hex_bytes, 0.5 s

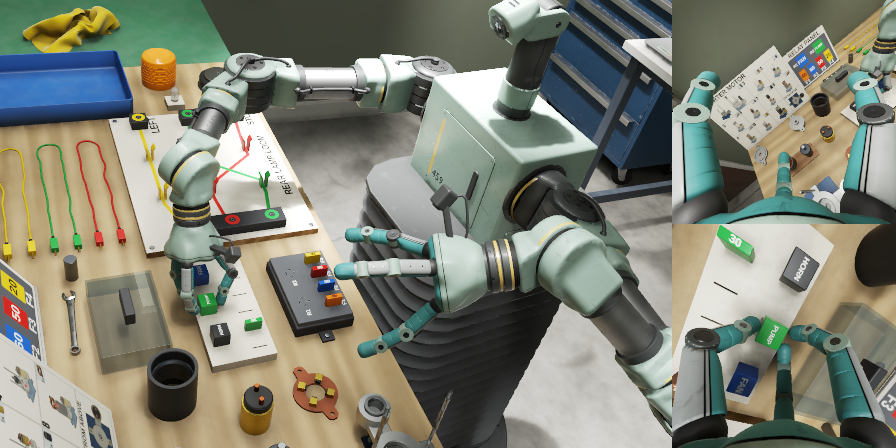R -89 932 841, 13 94 -31, -93 0 -37, 31, tips 0 -39 147, 14 8 147, -14 8 147. L 121 604 597, -94 35 1, -1 -6 100, 142, tips 0 82 147, 71 -41 147, -71 -41 147. Base. Camera 971, 10 65 75, 99 -16 0

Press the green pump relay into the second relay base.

800800800800800800DD48008008007AE7D38038527D3803800800800800800800000800800800800800800800800800800800800
